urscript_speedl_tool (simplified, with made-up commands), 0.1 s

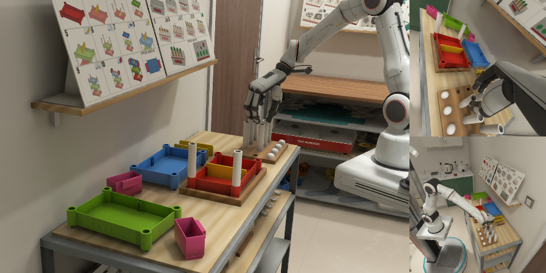R 244 503 1777, -3 100 -2, -92 -4 -38, 35, tips 21 38 177, 34 94 178, 9 95 178, -14 57 93, -30 56 84. Base. Camera 667, 1 31 95, 100 -3 0

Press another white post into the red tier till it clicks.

speedl(in_tool([-0.003, -0.005, 0.081, 0.00, 0.00, 0.00]), a=5)
rq_move(189)
set_thumb([0.000, 0.000, 0.000])
set_index([0.000, 0.000, 0.000])
set_middle([0.000, 0.000, 0.000])
set_ring([0.000, 0.000, 0.000])
set_little([0.000, 0.000, 0.000])
set_base([0.000, 0.000, 0.00])
